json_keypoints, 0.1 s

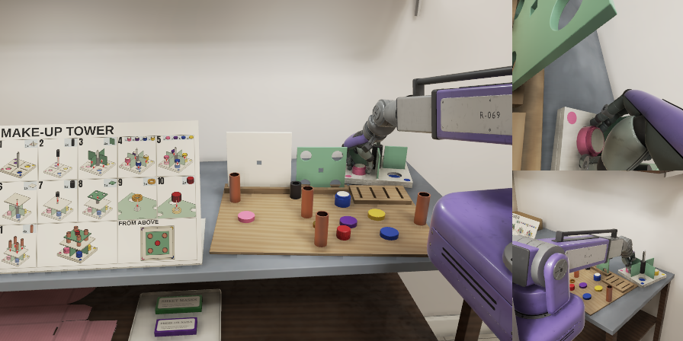R 757 63 38, 19 -28 -94, 82 57 0, 41, tips 14 17 122, 24 73 124, 6 72 123, -7 29 64, -17 31 56. Base. Camera -376 524 538, 91 -13 -39, -14 -99 -1
{"arm": {"points": [734.2, 96.1, 151.0, 732.5, 45.2, 38.1, 782.2, 79.9, 38.0], "thumb": [14.2, 16.8, 122.4], "index": [24.0, 73.1, 123.9], "middle": [6.4, 71.7, 123.2], "ring": [-7.2, 29.0, 64.2], "little": [-17.1, 31.2, 56.1]}, "base": [0.0, 0.0, 0.000]}

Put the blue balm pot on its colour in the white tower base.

{"arm": {"points": [734.1, 96.1, 151.1, 728.6, 42.6, 38.2, 786.0, 82.7, 38.1], "thumb": [14.7, 13.4, 121.9], "index": [23.8, 78.8, 122.7], "middle": [6.5, 78.0, 122.2], "ring": [-8.2, 29.0, 71.9], "little": [-17.2, 31.2, 65.2]}}
